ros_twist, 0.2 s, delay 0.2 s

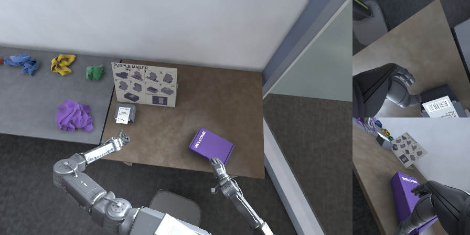R 426 -125 120, 17 12 -98, 79 58 21, 81, tips 13 -11 103, 18 88 105, 3 90 105, -10 90 102, -24 87 86. L 447 478 91, 83 36 -43, 33 33 89, 29, tips 13 -18 105, 20 -60 106, 5 -60 105, -8 -34 55, -18 -33 50. Base. Camera 212 23 1374, 33 12 -94, 34 -94 -1

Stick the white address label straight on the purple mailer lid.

right_twist: {linear: {x: 0.000, y: 0.000, z: 0.000}, angular: {x: 0.00, y: 0.00, z: 0.00}}
right_gripper: {position: 0.081}
right_thumb: {thumb_x: 0.000, thumb_y: 0.000, thumb_z: 0.000}
right_index: {index_x: 0.000, index_y: 0.000, index_z: 0.000}
right_middle: {middle_x: 0.000, middle_y: 0.000, middle_z: 0.000}
right_ring: {ring_x: 0.000, ring_y: 0.000, ring_z: 0.000}
right_little: {little_x: 0.000, little_y: 0.000, little_z: 0.000}
left_twist: {linear: {x: 0.050, y: 0.035, z: -0.020}, angular: {x: 0.33, y: -0.17, z: -0.32}}
left_gripper: {position: 0.029}
left_thumb: {thumb_x: 0.000, thumb_y: 0.000, thumb_z: 0.000}
left_index: {index_x: 0.000, index_y: 0.000, index_z: 0.000}
left_middle: {middle_x: 0.000, middle_y: 0.000, middle_z: 0.000}
left_ring: {ring_x: 0.000, ring_y: 0.000, ring_z: 0.000}
left_little: {little_x: 0.000, little_y: 0.000, little_z: 0.000}
cmd_vel: {linear: {x: 0.000, y: 0.000}, angular: {z: 0.00}}
